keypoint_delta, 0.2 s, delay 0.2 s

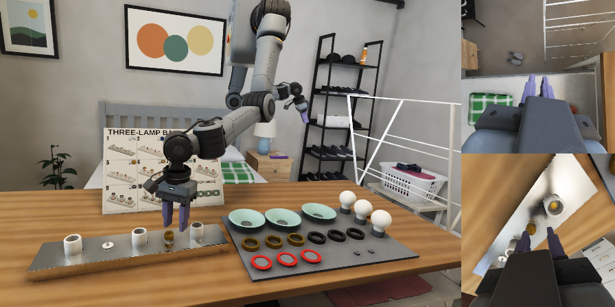R -118 363 616, -1 100 0, 94 1 -34, 36. L 471 176 1588, 46 87 17, 5 17 -98, 14. Base. Camera 446, 2 26 97, 100 -8 0

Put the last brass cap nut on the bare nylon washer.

R596485489499500467502499532 L500500500 B500500500
